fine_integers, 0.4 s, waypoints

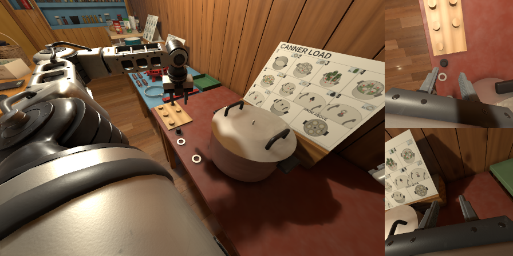R 474 -131 273, 87 -7 -49, -16 -98 -14, 46. L 371 467 201, 11 21 -97, 84 -54 -2, 46. Base. Head 49 45. Camera 94 61 519, 47 53 -70, 75 -66 0
47409,-13126,27293,-26600,3232,-15677,4577,37113,46693,20127,-26298,-14428,-3016,4569,0,0,0,8509,7798

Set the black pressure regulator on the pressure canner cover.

47531,-13114,27211,-26628,3249,-15690,4577,35796,47814,6498,-23386,-20957,-11,4569,1,-5,2,8505,7797
